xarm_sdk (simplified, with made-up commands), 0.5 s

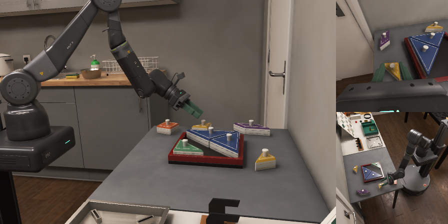R 657 241 81, 80 -12 -59, -15 -99 0, 40. Base. Camera 770 -895 387, -20 95 -25, 98 19 -5
arm.set_servo_cartesian([657.4, 241.2, 81.3, 179.8, -53.9, -8.6])
arm.set_gripper_position(307)
base.move(0.0, 0.0, 0.0)

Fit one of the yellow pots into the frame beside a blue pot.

arm.set_servo_cartesian([668.7, 239.3, 63.1, 179.9, -53.9, -8.6])
base.move(-0.1, 0.0, 0.0)
